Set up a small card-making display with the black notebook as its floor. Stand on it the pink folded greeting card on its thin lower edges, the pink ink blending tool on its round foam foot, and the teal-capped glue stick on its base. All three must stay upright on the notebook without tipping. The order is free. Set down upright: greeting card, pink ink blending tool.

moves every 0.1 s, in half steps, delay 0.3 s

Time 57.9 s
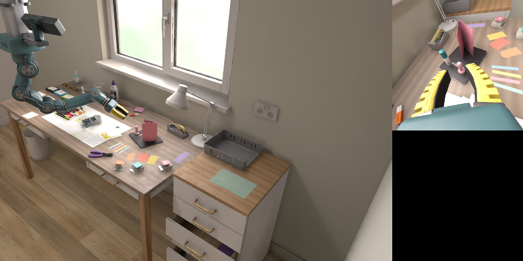C531 R399742694582554485482500402037e281722682

hold
hold
hold
hold
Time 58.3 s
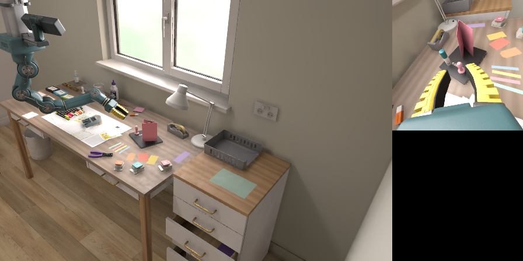C531 R399742694582554485482500402037e281722682

hold
hold
hold
hold
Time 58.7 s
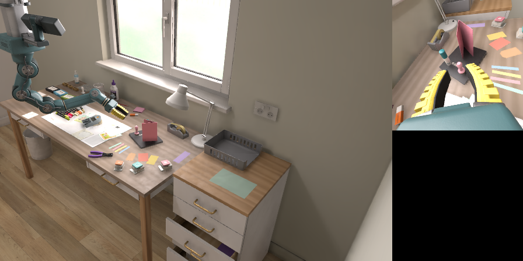C531 R399742694582554485482500402037e281722682

done
